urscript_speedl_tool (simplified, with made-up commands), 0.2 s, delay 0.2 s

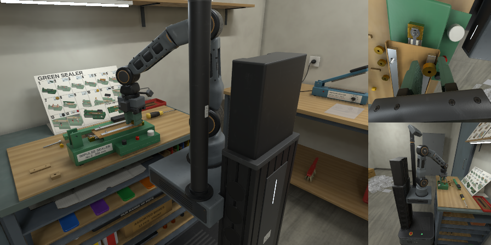R -214 351 853, 0 100 0, 89 0 -46, 31. Base. Camera 467, -1 39 92, 100 2 0

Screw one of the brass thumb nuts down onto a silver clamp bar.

speedl(in_tool([0.000, 0.000, 0.000, 0.00, 0.00, -2.24]), a=5)
rq_move(172)
set_base([0.000, 0.000, 0.00])
